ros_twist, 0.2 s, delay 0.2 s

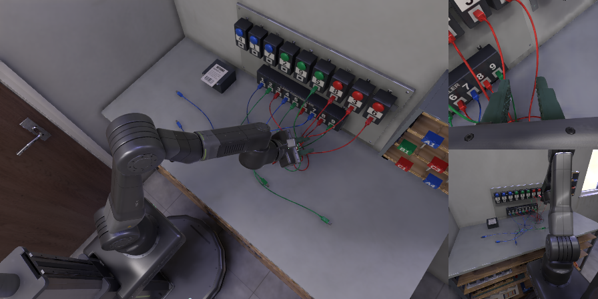R 667 -294 246, 78 -39 -48, -54 -81 -22, 30. Base. Camera 230 -451 1145, 25 37 -90, 66 -74 -12

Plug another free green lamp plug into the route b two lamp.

twist: {linear: {x: -0.136, y: -0.165, z: -0.178}, angular: {x: 0.04, y: 0.29, z: -0.97}}
gripper: {position: 0.030}
cmd_vel: {linear: {x: 0.000, y: 0.000}, angular: {z: 0.00}}
